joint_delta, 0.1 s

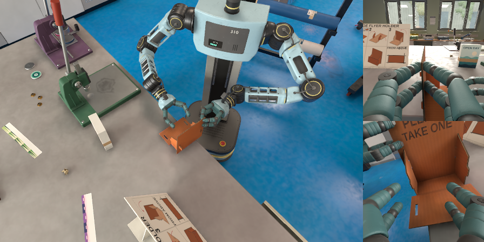R joints -2 42 -14 120 -98 42 -119, 473 -106 54, 50 79 -34, 77 -59 -23, 73, tips 19 -44 131, 19 45 131, -19 46 131, -19 -45 131. L joints 67 45 -101 126 -39 -56 -165, 504 6 138, 86 -51 1, -51 -86 0, 0, tips 19 4 131, 19 -8 131, -19 -7 130, -19 6 130. Torso joints 710. Base. Camera 1109 90 1060, -52 -16 -84, -30 96 1

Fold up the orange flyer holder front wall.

R423536564511571483329499t500500500i500500500m500499500r500500500 L497506505498503510519500t500480489i500536472m500532477r500468476 B500500500
